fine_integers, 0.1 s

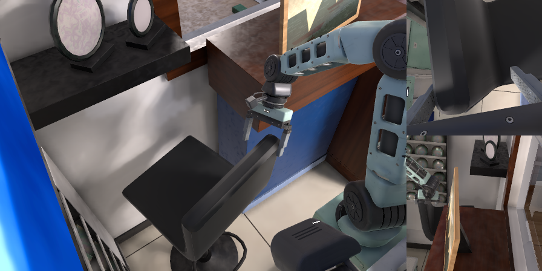R 537 -34 1066, -28 44 -85, 95 26 -18, 110. Camera 140 377 1797, 56 -30 -77, -54 -84 -6
53711,-3383,106572,-16343,-20406,-2321,11000

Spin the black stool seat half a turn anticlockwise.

53733,-3487,106930,-16388,-20417,-2386,11000
